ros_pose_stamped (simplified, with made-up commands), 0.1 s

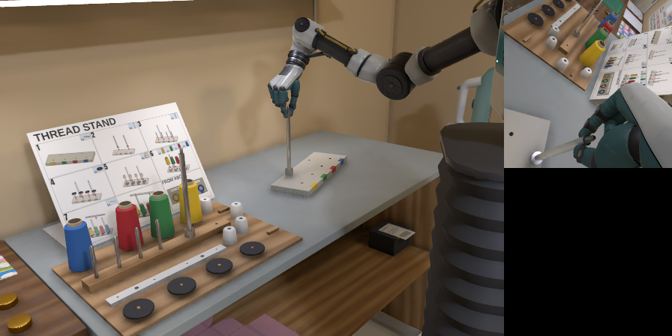R 542 -415 219, 0 0 -100, 48 88 0, 2, tips 14 33 125, 17 55 125, 6 45 62, -10 43 56, -22 42 51. Base. Camera 233 861 523, 30 -89 -34, -95 -30 -5
pose: {position: {x: 0.5425, y: -0.4155, z: 0.2186}, orientation: {x: 0.249, y: 0.968, z: 0.000, w: 0.001}}
gripper: {position: 0.0016}
thumb: {thumb_x: 0.0144, thumb_y: 0.0333, thumb_z: 0.1246}
index: {index_x: 0.0167, index_y: 0.0546, index_z: 0.1252}
middle: {middle_x: 0.0064, middle_y: 0.0452, middle_z: 0.0623}
ring: {ring_x: -0.0102, ring_y: 0.0432, ring_z: 0.0558}
little: {little_x: -0.0218, little_y: 0.0419, little_z: 0.0508}
base: {forward: 0.0000, left: 0.0000, turn_left: 0.000}

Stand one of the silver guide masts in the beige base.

pose: {position: {x: 0.5411, y: -0.4181, z: 0.2176}, orientation: {x: 0.370, y: 0.929, z: 0.000, w: 0.000}}
gripper: {position: 0.0000}
thumb: {thumb_x: 0.0165, thumb_y: 0.0502, thumb_z: 0.1190}
index: {index_x: 0.0180, index_y: 0.0419, index_z: 0.1206}
middle: {middle_x: 0.0063, middle_y: 0.0452, middle_z: 0.0623}
ring: {ring_x: -0.0103, ring_y: 0.0435, ring_z: 0.0555}
little: {little_x: -0.0212, little_y: 0.0412, little_z: 0.0508}
base: {forward: -0.0001, left: -0.0001, turn_left: -0.001}
